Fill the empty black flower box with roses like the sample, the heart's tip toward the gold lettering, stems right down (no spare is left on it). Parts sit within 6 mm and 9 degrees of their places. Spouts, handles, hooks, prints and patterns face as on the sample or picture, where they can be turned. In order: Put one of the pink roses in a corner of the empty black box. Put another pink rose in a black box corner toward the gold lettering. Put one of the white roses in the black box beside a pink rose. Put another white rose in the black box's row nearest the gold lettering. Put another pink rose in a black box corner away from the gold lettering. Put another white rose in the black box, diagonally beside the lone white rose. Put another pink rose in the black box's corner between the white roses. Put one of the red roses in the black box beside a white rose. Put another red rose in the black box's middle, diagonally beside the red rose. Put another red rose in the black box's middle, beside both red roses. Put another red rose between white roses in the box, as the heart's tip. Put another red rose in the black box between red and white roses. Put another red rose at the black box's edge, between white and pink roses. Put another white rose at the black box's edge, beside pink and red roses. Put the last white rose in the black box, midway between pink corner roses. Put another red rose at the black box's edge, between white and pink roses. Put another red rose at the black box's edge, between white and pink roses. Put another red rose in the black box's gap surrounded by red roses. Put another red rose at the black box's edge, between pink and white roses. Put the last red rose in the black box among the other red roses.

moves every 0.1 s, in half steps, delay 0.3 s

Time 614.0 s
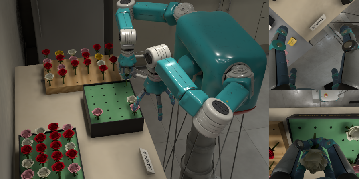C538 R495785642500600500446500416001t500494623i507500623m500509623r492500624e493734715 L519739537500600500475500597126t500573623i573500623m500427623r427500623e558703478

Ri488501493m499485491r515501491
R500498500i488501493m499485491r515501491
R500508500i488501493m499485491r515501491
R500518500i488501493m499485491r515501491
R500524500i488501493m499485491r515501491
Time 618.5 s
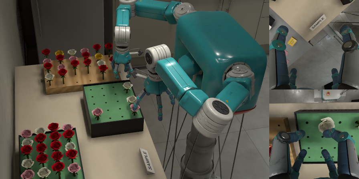C538 R486784650500600500446500416054t500466623i533500623m500534624r467500623e496731721 L519739537500600500475500597126t500573623i573500623m500427623r427500623e558703478

R419496574
R419496574
R420498572
R420500572
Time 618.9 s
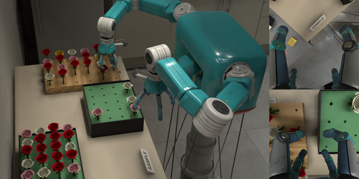C538 R468783666500600500445500416054t500466623i533500623m500534624r467500623e502726730 L519739537500600500475500597126t500573623i573500623m500427623r427500623e558703478

R421502574
R420504572
R420510572
R422518572
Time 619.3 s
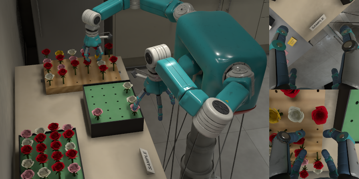C538 R450783683501600500445500416054t500466623i533500623m500534624r467500623e504725732 L519739537500600500475500597126t500573623i573500623m500427623r427500623e558703478

R428530567
R437542558
R459556536
R483564516e492526477
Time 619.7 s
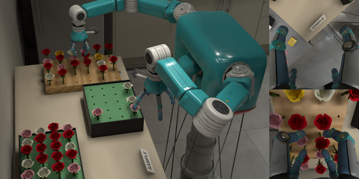C538 R432787698501600499446500416054t500466623i533500623m500534624r467500623e500728727 L519739537500600500475500597126t500573623i573500623m500427623r427500623e558703478

R496554504
R500536502
R502516500
R502502500
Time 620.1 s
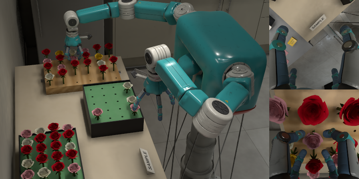C538 R425800705501600500446500416054t500466623i533500623m500534624r467500623e495733719 L519740537500600500475500597126t500573623i573500623m500427623r427500623e558703478

R502496500500500502500
hold
hold
R500506502t500505500i496500500m500495500r505500500
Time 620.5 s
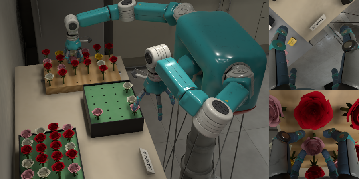C538 R425803705500600500446500416054t500466623i533500623m500534624r467500623e495736717 L519739537500600500475500597126t500573623i573500623m500427623r427500623e558703478

R500514502t500506500i495500500m500494500r506500500
R500516502t500506500i495500500
R500514502t500506500i495500500m500494500r506500500
R502512500t500506500i495500500m500494500r506500500
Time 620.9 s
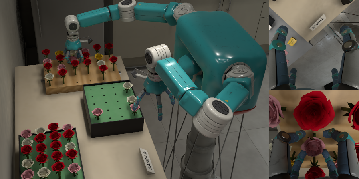C538 R425804705500600500446500416050t500468623i532500623m500532624r468500623e495736718 L519739537500600500475500597126t500573623i573500623m500427623r427500623e558703478

R502510500t500506500i495500500m500494500r506500500
R502510502t500506500i495500500m500494500r506500500
R500508500t500506500i495500500m500494500r506500500
R500504500t500506500i495500500m500494500r506500500
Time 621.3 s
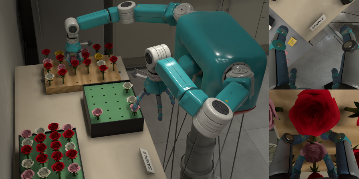C538 R425808705500600500446500416036t500476623i526500623m500525624r475500624e495738716 L519739537500600500475500597126t500573623i573500623m500427623r427500623e558703478

R502502500t500506500i495500500m500494500r506500500
R502502500t500506500i495500500m500494500r506500500
R502502500t500506500i494500500m500494500r506500500
Rt500506500i494500500m500493500r506500500
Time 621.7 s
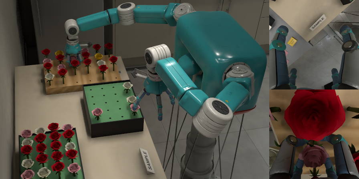C538 R424810705500600500446500416022t500483624i521500623m500519624r481500624e494739715 L519739537500600500475500597126t500573623i573500623m500427623r427500623e558703478

R502500502t500506499i494500499m500493499r506500499
Rt500506499i494500499m500493499r507500499
R502500500t500505500i494500500m500493500r506500500
Rt500500499m500499499r502500500
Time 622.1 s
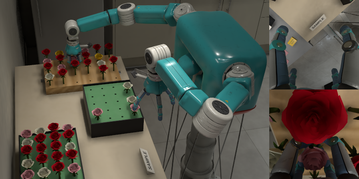C538 R425811705500600500446500416009t500490624i515500624m500512624r488500624e495740715 L519739537500600500475500597126t500573623i573500623m500427623r427500623e558703478

Rt500499499i495500500r500500499
Ri494500500
R502496502t500501499i498500499m500496498r503500498
R502480500t500506497i492500495m500489495r511500495
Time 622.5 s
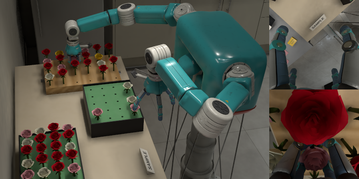C538 R425811705500600500446500416004t500492624i510500624m500510625r491500624e495740715 L519739537500600500475500597126t500573623i573500623m500427623r427500623e558703478

R502460498t500510495i487500491m500484492r516500492
R502432496
R505410491
R510398483
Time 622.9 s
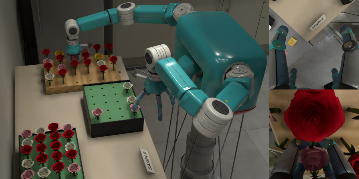C538 R425809705500600500446500416003t500492623i508500623m500509623r492500623e495740716 L519739537500600500475500597126t500573623i573500623m500427623r427500623e558703478

R516394474e506444522
R522400460e501448514
R527412443
R533434427
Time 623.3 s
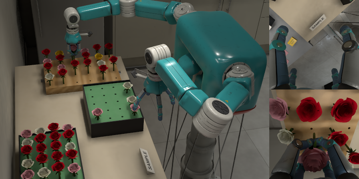C538 R426789702499600500446500416002t500493623i507500623m500508623r492500623e496731720 L519739537500600500475500597126t500573623i573500623m500427623r427500623e558703478

R540456414
R544478408
R545496403
R545508401i489500494m501486492
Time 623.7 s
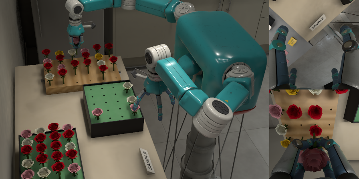C538 R432773688499600500446500416002t500493623i507500623m500508623r492500623e496722723 L519739537500600500475500597126t500573623i573500623m500427623r427500623e558703478

R543516402
R543526406
R542534410e480516460
R533542427500500498500e484520463
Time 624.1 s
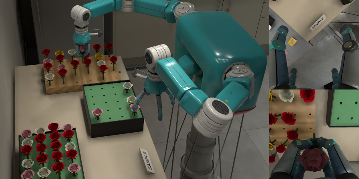C538 R442773667499600500446500416002t500493623i507500623m500508623r492500623e494723719 L519739537500600500475500597126t500573623i573500623m500427623r427500623e558703478

R525546447m501485492
R515542472m501485492
R507530491m501485492r515500492
R502514498m501486491
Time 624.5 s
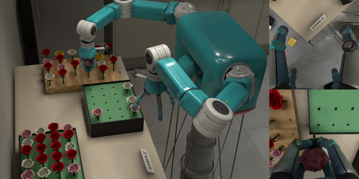C538 R449782649500600500445500416002t500493623i508500623m500508623r492500623e490728710 L519739537500600500475500597126t500573623i573500623m500427623r427500623e558703478

Rm501486491
Rm502486491
Rm502486491r515500491
R502498502t501509495m502485491
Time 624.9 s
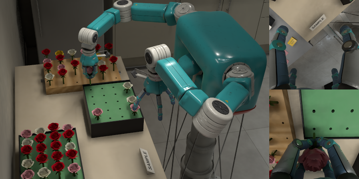C538 R451788646500600500445500416001t500493623i508500623m500508623r492500624e489732707 L519739537500600500475500597126t500573623i573500623m500427623r427500623e558703478

R502506502i488500493m502485491r516500490
R502518502m502484491
R502524502t501510495m502484491
R502524502t501510494m502484490
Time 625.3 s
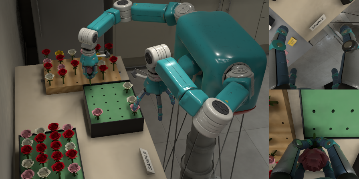C538 R451788646500600500445500416001t500493623i508500623m500508623r493500624e489732708 L519739537500600500475500597126t500573623i573500623m500427623r427500623e558703478

R502520500t501510494i487499492m502483489r517499489
R502518500t501510494m502483489
R502518502t501511494m502482489r518499489
R504518502t501511494i486499492m503482489
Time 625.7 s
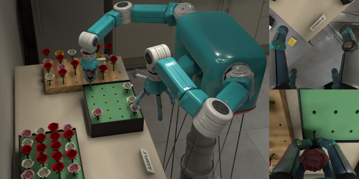C538 R451793647500600500446500416001t500493623i508500623m500508623r493500623e490734708 L519739537500600500475500597126t500573623i573500623m500427623r427500623e558703478

R504524502t501511493i486499492m503482489r518499488
R504530502t501512492i485499491m503481487r519499487
R504534502t501512492i485499491m503481487
R504534502t501512493i485499491m503481487r519499487
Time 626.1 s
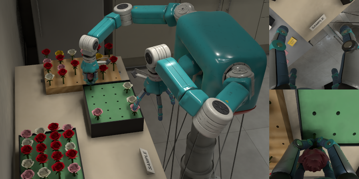C538 R451797647500600500446500416001t500494623i507500623m500508623r493500623e490737707 L519739537500600500475500597126t500573623i573500623m500427623r427500623e558703478

R504532502t501512493i485499491m503481488
R504526502500500500500t501512493i485499491m503481488r519499488
R504516502t501512493i485499491m503481488r519499488
Rt501512493i485499491m503481488r519499488
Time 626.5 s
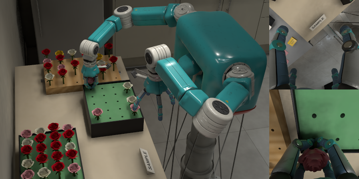C538 R451804647500600500446500416001t500494622i508500623m500508623r493500623e491740707 L519739537500600500475500597126t500573623i573500623m500427623r427500623e558703478

Rt501512493i486499493m503481488r519499488
Rt501512493m503481488r519499488
Rt501509494i490499494m502485491r515499491
R504504502t500503498i497500498m501495497r505500497
R504502502t500499500i501500500m500501500r499500500
R502498502t500498500i502500500m500502500r498500500
R502494502t500497500i503500500m500503500r497500500
R502490502t500496500i504500500m500504500r496500500
R502486500t500488501i512500500m500512500r487500500
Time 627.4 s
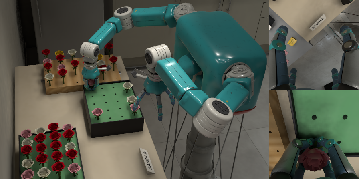C538 R452806647500600500445500416003t500492623i508500623m500509623r492500623e491741707 L519740537500600500475500597126t500573623i573500623m500427623r427500623e558703478

R502484500t500481500i519500500m500519499r480500500
R502486500t500479500i521500500m500520500r479500500
R502486500
R502484502
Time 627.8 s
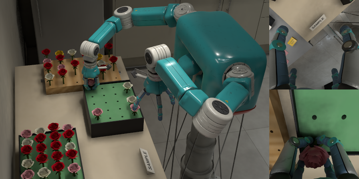C538 R452804647500600500446500416018t500485623i515500623m500516623r485500623e491741707 L519739537500600500475500597126t500573623i573500623m500427623r427500623e558703478

R502482502
R502480500
R500480500
R500480500
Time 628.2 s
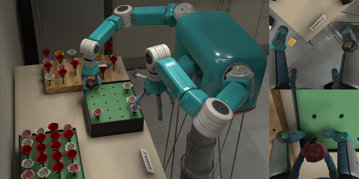C538 R452802647500600500446500416052t500467623i533500623m500533623r467500623e491739707 L519739537500600500475500597126t500573623i573500623m500427623r427500623e558703478

R502474500
R502466502
R502452504
R505438510
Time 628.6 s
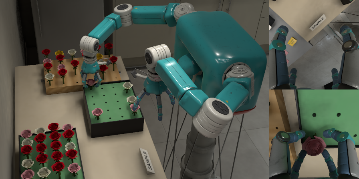C538 R452798647500600500445500416054t500466623i533500623m500533623r467500623e490738708 L519739537500600500475500597126t500573623i573500623m500427623r427500623e558703478

R509430531e507458529
R513432555
R517458577
R521488594
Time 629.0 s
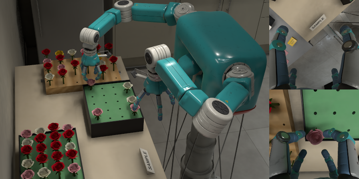C538 R452786648500600500446500416054t500466623i533500623m500533623r467500623e490733709 L519739537500600500475500597126t500573623i573500623m500427623r427500623e558703478

R521506600
R521514600
R521520600
R519526597
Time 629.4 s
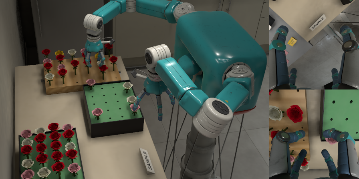C538 R456780667500600500445500416054t500466623i533500623m500533623r466500623e497726723 L519739537500600500475500597126t500573623i573500623m500427623r427500623e558703478

R518542587
R515556573
R508566545
R504566518
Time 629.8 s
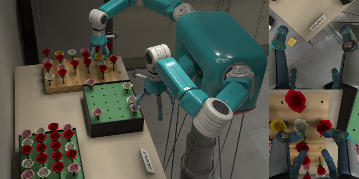C538 R460786688500600500445500416054t500466623i533500623m500533623r466500623e510723738 L519739537500600500475500597126t500573623i573500623m500427623r427500623e558703478

R502550502
R500530498e493510495
R502514500
R502502500
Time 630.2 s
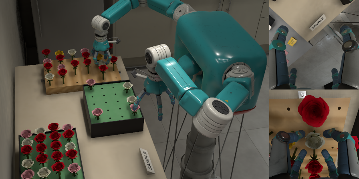C538 R462800696500600500446500416054t500466623i533500623m500533623r466500623e515726742 L519739537500600500475500597126t500573623i573500623m500427623r427500623e558703478

hold
hold
R502506500t500505500i495500500m500495500r505500500
R502514500
R502516500i495500500m500495500r505500500
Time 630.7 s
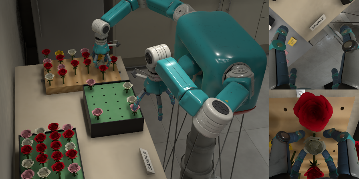C538 R462803696500600500446500416054t500466623i533500623m500533623r466500623e514727741 L519739537500600500475500597126t500573623i573500623m500427623r427500623e558703478

R500514502t500505500i495500500m500495500r505500500
R500512502t500504500i495500500m500495500r505500500
R502512500t500504500i495500500m500495500r505500500
R502510500t500505500i495500500m500495500r505500500
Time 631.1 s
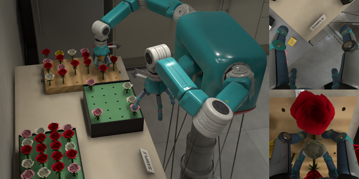C538 R462806696500600500446500416045t500471623i529500623m500529623r471500623e514729741 L519739537500600500475500597126t500573623i573500623m500427623r427500623e558703478

R500506500i495500500m500495500r505500500
R500504500t500504500i495500500m500495500r505500500
R502504500t500505500i495500500m500495500r505500500
R502504500i495500500m500495500r505500500
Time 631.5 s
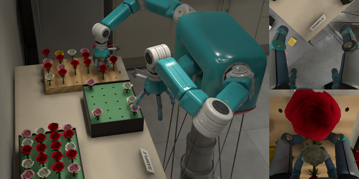C538 R462809696500600500445500416035t500476623i524500623m500524623r476500623e514731740 L519739537500600500475500597126t500573623i573500623m500427623r427500623e558703478

R502502500t500505500i495500500m500495500r505500500
R502502502t500505500i495500500m500494500r505500500
Rt500505500i495500500m500494500r505500500
R500500500t500505500i495500500m500494500r505500500
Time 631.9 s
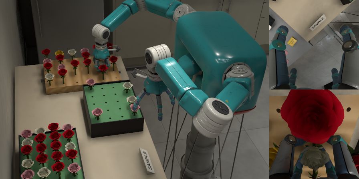C538 R462810696500600500446500416024t500482623i519500623m500519623r481500623e513731740 L519739537500600500475500597126t500573623i573500623m500427623r427500623e558703478

Rt500505500i495500500m500494500r506500500
Rt500505500i494500500m500494500r506500500
R502498502t500505500i494500499m500494499r506500499
Rt500505500i494500499m500493499r506500499
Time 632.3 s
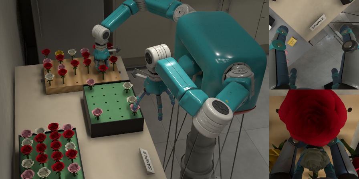C538 R462811696500600500446500416012t500487623i513500623m500513624r487500623e513732740 L519739537500600500475500597126t500573623i573500623m500427623r427500623e558703478

R502496502t500500499i494500500m500498499r501500499
R502482500t500503498i495500497m500493496r506500497
R502466500t500508495i489500493m500486491r513500492
R502438500t500512493i485500489m500481488r519500489
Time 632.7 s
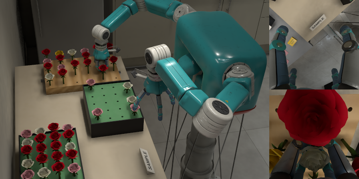C538 R462811696500600500446500416004t500492624i508500624m500509625r491500624e513732740 L519739537500600500475500597126t500573623i573500623m500427623r427500623e558703478

R502414500t500509495i488500492m500485491r515500491
R504402496m500486492
R507400485i489500493r514500492
R515406466
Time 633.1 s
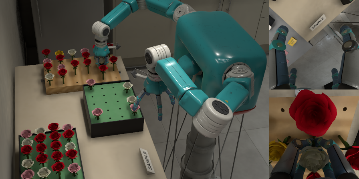C538 R462804696500600500446500416002t500492623i507500623m500508624r491500623e514728741 L519739537500600500475500597126t500573623i573500623m500427623r427500623e558703478

R523420448
R529442427
R534466414
R535486406e454514462
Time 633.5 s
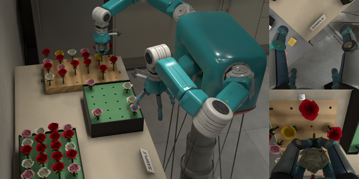C538 R463783692500600500446500416002t500493623i507500623m500508624r492500623e515719742 L519739537500600500475500597126t500573623i573500623m500427623r427500623e558703478

R535500406e452516454
R535514406
R534524412
R528536431
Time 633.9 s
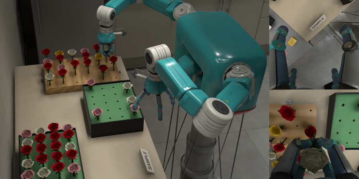C538 R470775674500600500445500416002t500493623i507500623m500508624r492500623e508720736 L519739537500600500475500597126t500573623i573500623m500427623r427500623e558703478

R520544454
R512540477
R503528494
R502514500
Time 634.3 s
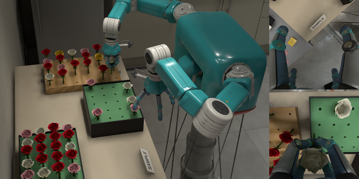C538 R477781656500600500445500416002t500493623i507500623m500508624r492500623e498727725 L519739537500600500475500597126t500573623i573500623m500427623r427500623e558703478

R502502500
hold
hold
R502506500
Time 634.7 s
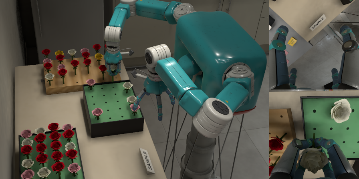C538 R478788653500600500445500416002t500493623i507500623m500508624r492500623e497731722 L519739537500600500475500597126t500573623i573500623m500427623r427500623e558703478

R504518500
R504524500
R504524500
R502522500
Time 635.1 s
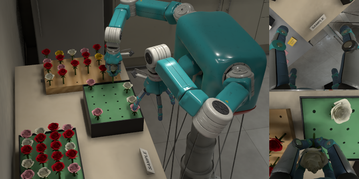C538 R478789652500600500445500416002t500493623i507500622m500508623r492500623e497731722 L519739537500600500475500597126t500573623i573500623m500427623r427500623e558703478

R502518502i489500494m499486492
R502518502m499486492
R502518500m499486492
R504522500m499486492
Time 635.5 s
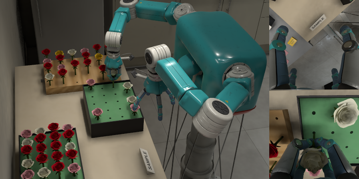C538 R479795652500600500445500416002t500493623i507500622m500508623r492500623e497734722 L519739537500600500475500597126t500573623i573500623m500427623r427500623e558703478

R504530502t500509495i487500493m499484491r516500491
R504534502t500511494i485500491m499482489r518500489
R504534502t500512493i484500490m499481488r519500488
R504530502m499481488
